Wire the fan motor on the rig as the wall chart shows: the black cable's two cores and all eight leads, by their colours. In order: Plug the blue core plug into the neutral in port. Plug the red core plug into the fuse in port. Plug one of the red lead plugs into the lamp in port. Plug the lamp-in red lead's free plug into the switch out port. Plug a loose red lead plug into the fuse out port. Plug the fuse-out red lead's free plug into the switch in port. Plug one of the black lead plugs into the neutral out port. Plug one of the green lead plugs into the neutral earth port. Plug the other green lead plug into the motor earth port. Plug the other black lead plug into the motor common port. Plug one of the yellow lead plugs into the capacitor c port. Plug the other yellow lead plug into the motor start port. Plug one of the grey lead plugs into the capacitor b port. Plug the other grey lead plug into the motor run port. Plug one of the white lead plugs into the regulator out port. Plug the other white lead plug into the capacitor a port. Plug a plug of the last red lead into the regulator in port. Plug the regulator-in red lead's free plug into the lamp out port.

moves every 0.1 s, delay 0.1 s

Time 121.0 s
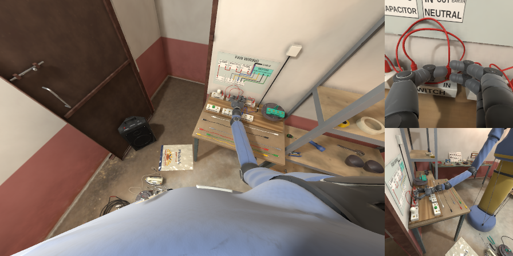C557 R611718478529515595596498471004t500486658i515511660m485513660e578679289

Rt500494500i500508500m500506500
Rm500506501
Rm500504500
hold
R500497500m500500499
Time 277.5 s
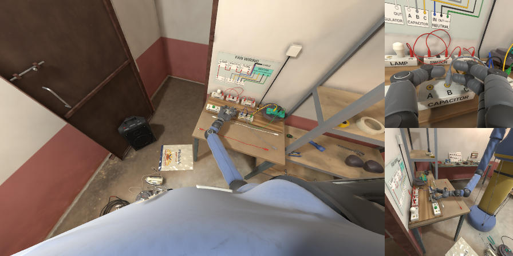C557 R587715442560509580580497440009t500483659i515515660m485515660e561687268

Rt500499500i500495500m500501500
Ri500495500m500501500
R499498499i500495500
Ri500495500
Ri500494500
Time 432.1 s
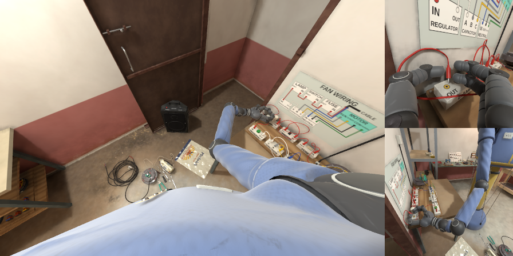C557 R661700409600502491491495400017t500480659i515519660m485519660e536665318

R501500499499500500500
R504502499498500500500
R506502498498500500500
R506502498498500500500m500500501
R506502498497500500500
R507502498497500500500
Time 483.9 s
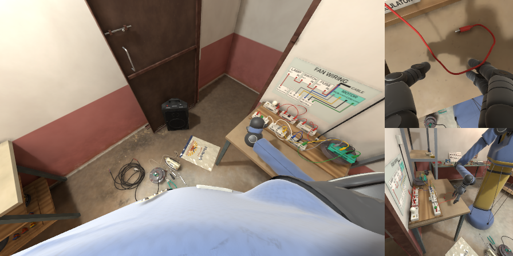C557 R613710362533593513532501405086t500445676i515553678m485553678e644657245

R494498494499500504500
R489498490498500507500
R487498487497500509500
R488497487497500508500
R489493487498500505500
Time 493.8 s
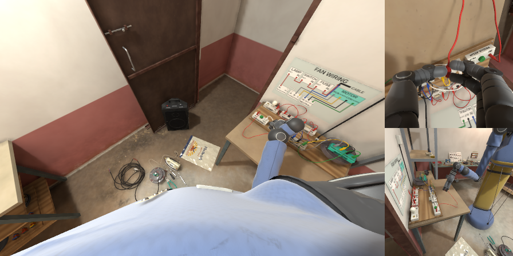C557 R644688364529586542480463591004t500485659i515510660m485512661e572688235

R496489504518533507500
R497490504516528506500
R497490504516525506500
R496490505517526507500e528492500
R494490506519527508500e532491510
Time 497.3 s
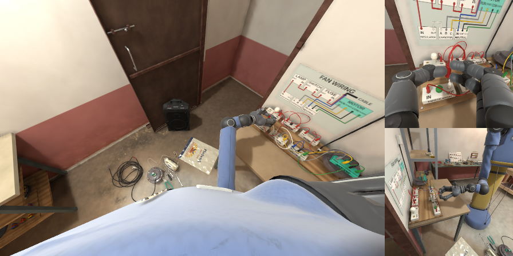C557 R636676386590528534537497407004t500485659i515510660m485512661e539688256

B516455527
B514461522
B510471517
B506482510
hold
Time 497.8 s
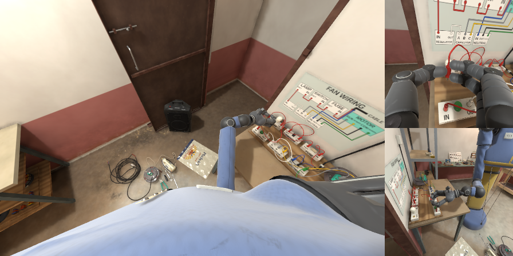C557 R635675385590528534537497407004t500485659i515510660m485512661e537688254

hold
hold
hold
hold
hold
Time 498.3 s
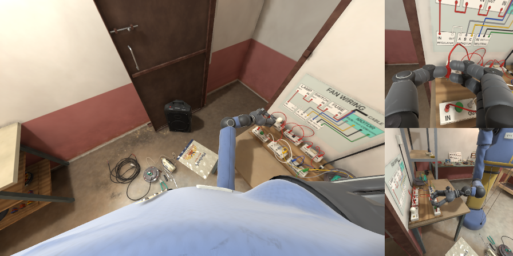C557 R636675386590528534537497407004t500485659i515510660m485512661e539688256

hold
hold
hold
hold
R508505510500503499500
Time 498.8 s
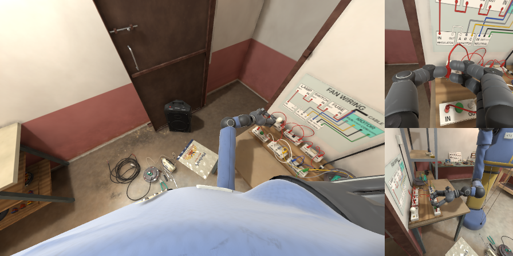C557 R636675386590528534537497407004t500485659i515510660m485512661e539688255

R518511521501507498500
R527518530501513496500
R531523532502517494500
R530523528502518492500e501481572
R527521520501517491500e492477568
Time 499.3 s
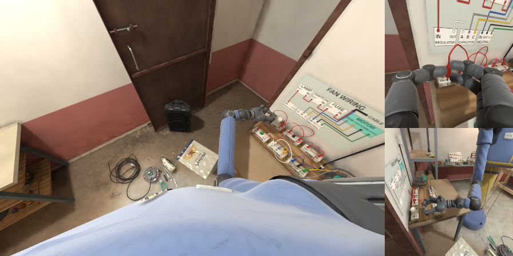C557 R650686399597519513514497401004t500485659i515510660m485512661e542682282

R524519516501516491500e488472569
R523519512501515490500e491469569
R523520509500513490500e498465568
R519519505499509493500e501470553
R513514502e500481531
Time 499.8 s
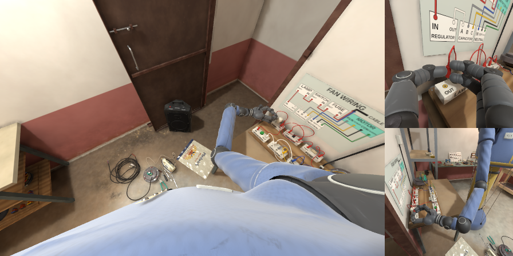C557 R663697404599501488488497401004t500485659i515510660m485512661e539667314

R507507499e498492513
R502500498
R499498498
hold
hold
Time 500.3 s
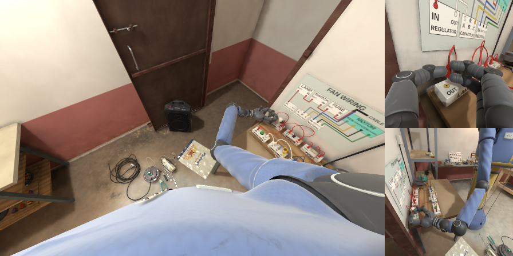C557 R665699404599502487488497401004t500485659i515510660m485512661e538666317

hold
hold
hold
R499502499501500503500
R498506500502500506500
R499506500501500505500
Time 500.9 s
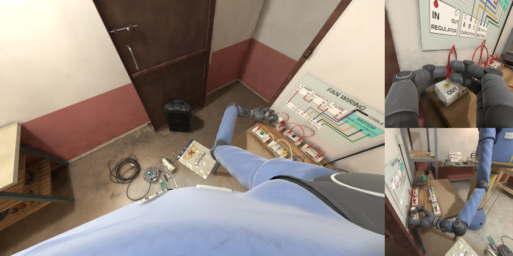C557 R665700404599505488488497401004t500485659i515510660m485512661e537665317

R501503499
R503502497
R503502498
R501502498
R499502499
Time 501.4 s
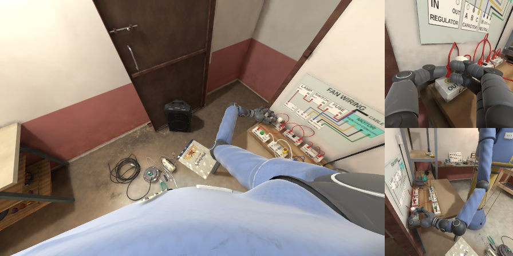C557 R666703404599508488488497401004t500485659i515510660m485512661e538665318

hold
Rt500508495i500496499m500492496
hold
hold
hold
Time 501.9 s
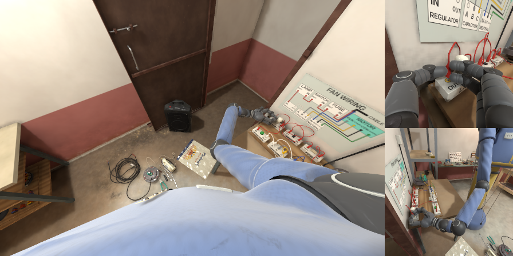C557 R666704404599508488488497401003t500485659i515510660m485512661e538665318

hold
R497499499
R497500498
R498501498
R498502499
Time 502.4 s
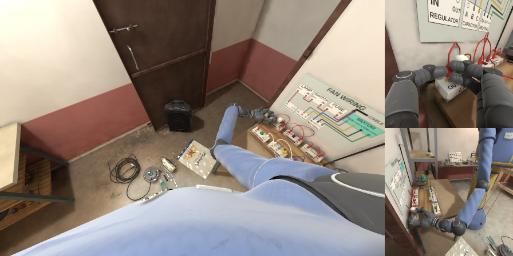C557 R666704404599508488488498401003t500485659i515510660m485512661e538665318

hold
hold
hold
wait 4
R497500498
R496500498
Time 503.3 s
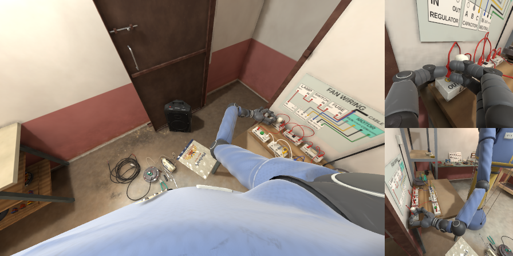C557 R666704404599508488488498401003t500486659i515510660m485512661e538665318

hold
hold
R497501499
hold
Ri500497499m500491495
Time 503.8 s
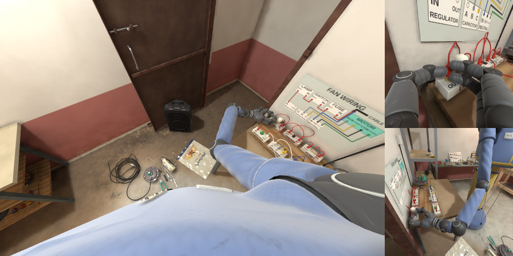C557 R665704404599508488488498401003t500486659i515510660m485512661e538665318

hold
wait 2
R498501498
R498502498
hold
R498502499
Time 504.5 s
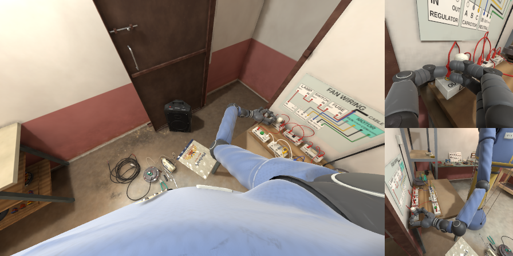C557 R665704404599508488488498401003t500486659i515510660m485512661e538665318

hold
hold
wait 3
R498500499t500504497i500499499m500495497
R498499499t500499500i500499500m500499500
Rt500498500i500502500m500502500
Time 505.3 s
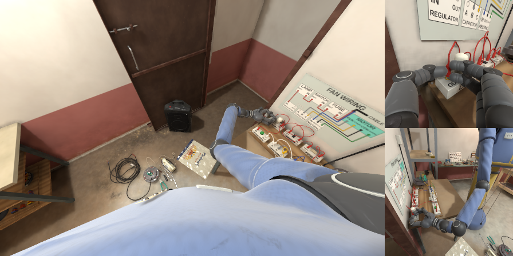C557 R665704404599508488488497401003t500485659i515510660m485512661e538665318

R499497499t500497500i500503500m500503500
R501492498500500497500t500496500i500505500m500505500
R503487498500500494500t500495500i500508500m500507500
R505490498t500497500m500505499
R505495498i500504500m500502499
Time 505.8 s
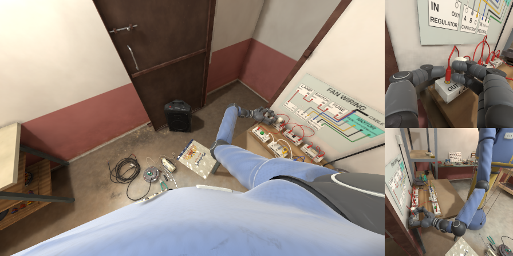C557 R666701404599503488488498401016t500480659i515517660m485519661e538665317

hold
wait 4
Rt500506500i500495500m500494500
hold
Rt500506499i500495500m500494499
Rt500499499i500495500m500499499
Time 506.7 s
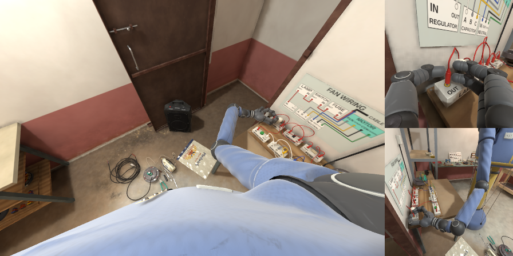C557 R667701404599503488488498401008t500484659i515515660m485515661e539665317

Ri500495500
Ri500495500
Ri500500499
Rt500508496i500495497m500493497
Rt500515492i500490494m500488494
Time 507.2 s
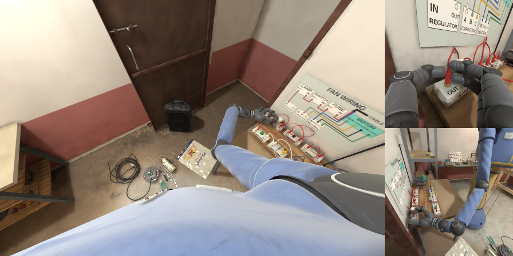C557 R667701404599503488488498401007t500483658i515510660m485515660e539665317

Rt500515492i500489494m500487494
hold
R499499499
R499501499t500512494i500491495m500486493
R499503499t500512493
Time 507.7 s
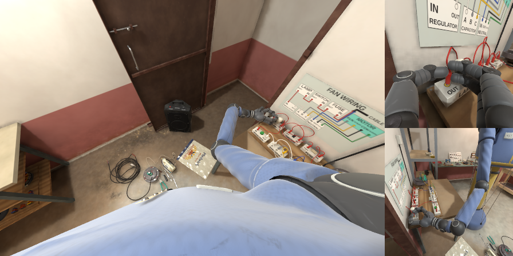C557 R667701404599503488488498401000t500488656i515507658m485514660e539665318

R499505498t500514492i500489494m500484491
R499506498t500516490i500487492m500482490
R499509498m500481490
R498512498500500500500t500516490
R497513497
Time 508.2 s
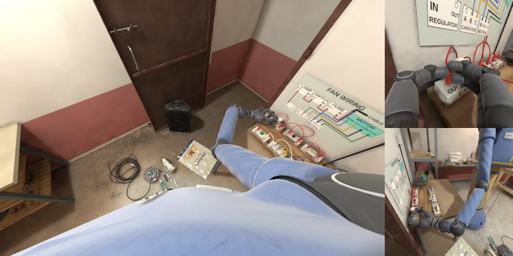C557 R667703404599503487488498401000t500488656i515506658m485514661e540665319

hold
R498505497t500517489i500487492
R500500498
R500498498
R500498498
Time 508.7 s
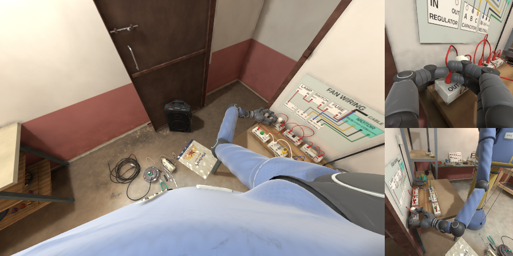C557 R667703404599503487488498401000t500488657i515506659m485514661e540665319

hold
hold
hold
hold
Re509500502
Re516502500
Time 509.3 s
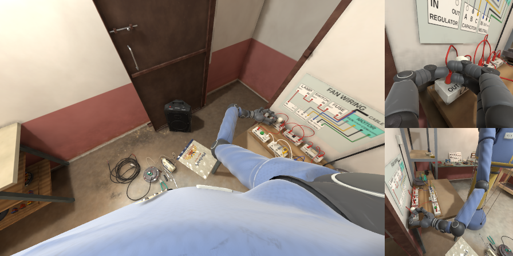C557 R667703404599503487487498401000t500488657i515505659m485514661e540665318

Re520503499
Re521503499
Re521503499
Re520502500
Rt500512492i500493494m500486492e517500502
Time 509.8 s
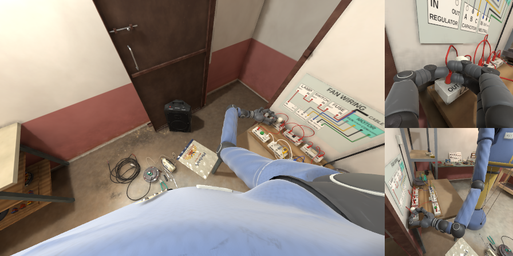C557 R667703404599503488488498401000t500488657i515505659m485514661e549668315

R499498499t500499499i500505499m500498497
R494497499t500490502i500515501m500507499
R489495500t500488503i500516501m500509499
R480492501t500489502e494498503
R474489501501499499500t500496501i500505501m500504501e490500499
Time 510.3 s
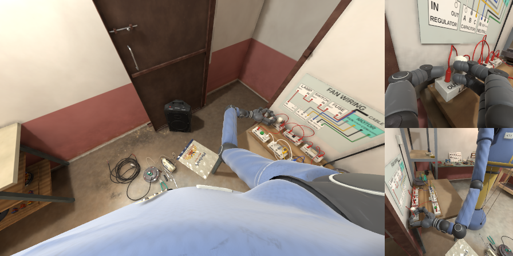C557 R662702404599503488488498401022t500477659i515521660m485521660e548669314

R480487500504494499500t500499499e490513477
R492485498507487499500e497526452
R497486496508486500500t500501500
R492489499505497502500
R484490503501508505500
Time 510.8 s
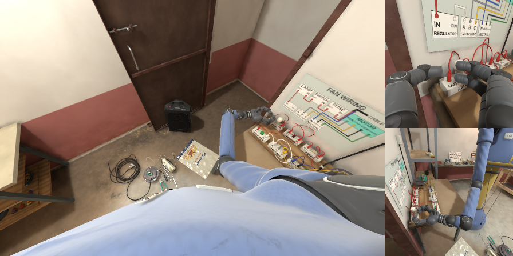C557 R656696405600505501501508400024t500476659i515523660m485523660e544676300

R471484507498513511500
R465477505497509516500
R468472503498496516500
R478472498498485514500
R485473495498478511500e500524449
